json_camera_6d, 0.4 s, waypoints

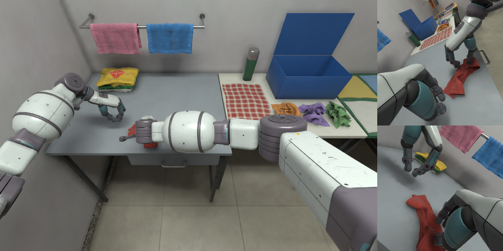R -192 50 920, -1 55 83, -13 -83 55, 22, tips 21 37 153, 30 79 155, 6 80 155. L -366 -36 924, -1 66 75, -91 31 -29, 4, tips 21 -46 153, 30 -70 154, 6 -70 154. Base. Head 0 49. Camera 1543, 0 -66 -75
{"right": {"position": [-0.192, 0.050, 0.920], "rotation": [-0.991, 0.105, -0.081, -0.132, -0.828, 0.546], "gripper": 0.022, "thumb": [0.021, 0.037, 0.153], "index": [0.030, 0.079, 0.155], "middle": [0.006, 0.080, 0.155]}, "left": {"position": [-0.366, -0.036, 0.924], "rotation": [0.420, 0.681, -0.600, -0.907, 0.309, -0.285], "gripper": 0.004, "thumb": [0.021, -0.046, 0.153], "index": [0.030, -0.070, 0.154], "middle": [0.006, -0.070, 0.154]}, "base": [0.000, 0.000, 0.000], "head": [-0.001, 0.849]}

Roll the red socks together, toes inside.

{"right": {"position": [-0.192, 0.049, 0.917], "rotation": [-0.991, 0.103, -0.083, -0.132, -0.812, 0.568], "gripper": 0.027, "thumb": [0.022, 0.033, 0.153], "index": [0.030, 0.083, 0.155], "middle": [0.006, 0.083, 0.155]}, "left": {"position": [-0.367, -0.036, 0.924], "rotation": [0.420, 0.681, -0.600, -0.907, 0.308, -0.285], "gripper": 0.004, "thumb": [0.022, -0.045, 0.153], "index": [0.030, -0.071, 0.154], "middle": [0.006, -0.070, 0.154]}, "base": [0.000, 0.000, 0.000], "head": [0.000, 0.848]}
